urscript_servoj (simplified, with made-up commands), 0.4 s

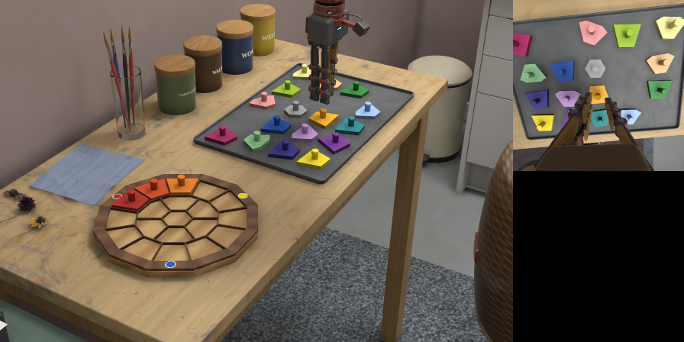R joints 35 26 28 84 0 41 -13, 535 -356 931, 1 0 -100, -39 -92 0, 27. Torso joints 263. Base. Camera 339 1233 1721, 18 -83 -53, -98 -21 0
servoj([0.6179, 0.4562, 0.4887, 1.4702, 0.0087, 0.7106, -0.2260])
rq_move(203)
set_torso([0.263])
set_base([0.000, 0.000, 0.0000])

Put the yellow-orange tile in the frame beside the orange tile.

servoj([0.6163, 0.4757, 0.5010, 1.4657, 0.0020, 0.6819, -0.2176])
set_base([0.000, 0.000, -0.0001])
